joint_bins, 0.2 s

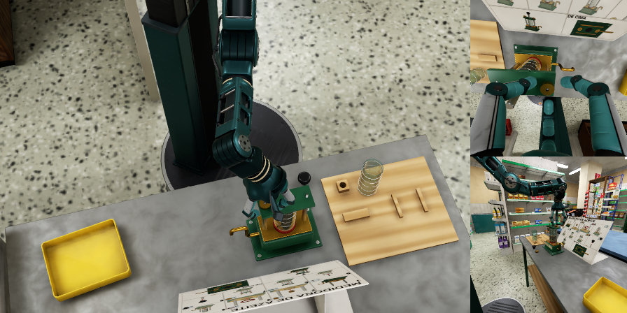R joints 68 37 62 39 -90 103, 334 -447 238, 0 0 -100, -98 -21 0, 47, tips 0 -32 152, 28 16 152, -28 16 153. Torso joints 842. Base. Camera 599 -1050 1668, -23 42 -88, 90 42 -4

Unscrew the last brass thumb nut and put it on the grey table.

127 123 138 126 134 142 81 128 128 128 128 128 128 128 128 128 128 128 128 128
